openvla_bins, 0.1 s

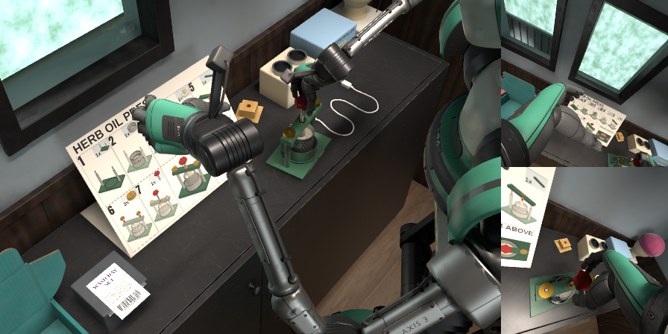R 130 -159 1424, 0 66 75, -33 -71 63, 55, tips 15 12 125, 24 83 125, 6 82 125, -10 42 58, -22 40 53. L -99 -94 892, 15 -25 96, 99 6 -13, 96, tips 15 12 123, 21 -106 124, 4 -106 125, -13 -107 122, -28 -104 102. Base. Camera 1150, 0 -66 -75

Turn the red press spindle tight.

128 128 128 128 103 99 139 128 131 128 128 126 128 128 126 128 128 127 133 128 128 131 128 128 128 128 128 128 255 128 128 128 128 128 128 128 128 128 128 128 128 128 128 128 128 128 128
